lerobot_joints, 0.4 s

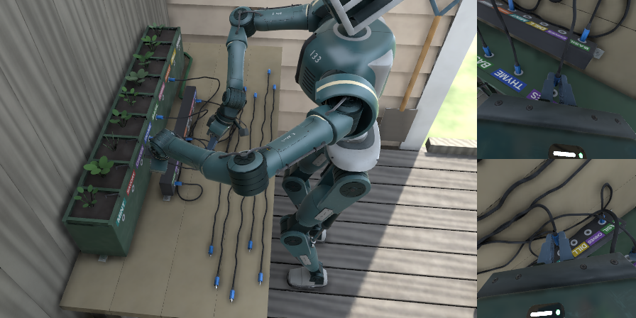R joints 81 8 -109 98 -130 60 -57, 435 84 885, 38 25 -89, 23 90 36, 11. L joints 92 49 -110 85 -77 44 -145, 579 221 954, 32 -38 -87, -1 92 -40, 11. Torso joints 449. Base. Camera 214 1028 1961, 8 -64 -76, -99 -12 -1
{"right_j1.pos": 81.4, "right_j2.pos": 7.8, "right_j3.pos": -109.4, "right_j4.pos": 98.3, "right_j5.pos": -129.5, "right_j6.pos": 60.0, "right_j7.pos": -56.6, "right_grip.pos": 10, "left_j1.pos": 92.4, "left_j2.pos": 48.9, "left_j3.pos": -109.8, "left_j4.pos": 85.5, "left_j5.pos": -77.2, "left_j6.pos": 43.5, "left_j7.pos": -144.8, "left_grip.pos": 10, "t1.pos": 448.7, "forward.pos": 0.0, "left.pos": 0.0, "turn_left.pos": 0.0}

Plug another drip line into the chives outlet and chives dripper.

{"right_j1.pos": 77.9, "right_j2.pos": -1.5, "right_j3.pos": -109.1, "right_j4.pos": 79.6, "right_j5.pos": -122.1, "right_j6.pos": 46.4, "right_j7.pos": -76.8, "right_grip.pos": 0, "left_j1.pos": 92.4, "left_j2.pos": 48.9, "left_j3.pos": -109.9, "left_j4.pos": 85.6, "left_j5.pos": -77.3, "left_j6.pos": 43.5, "left_j7.pos": -144.6, "left_grip.pos": 0, "t1.pos": 448.7, "forward.pos": 0.1, "left.pos": 0.0, "turn_left.pos": 0.0}
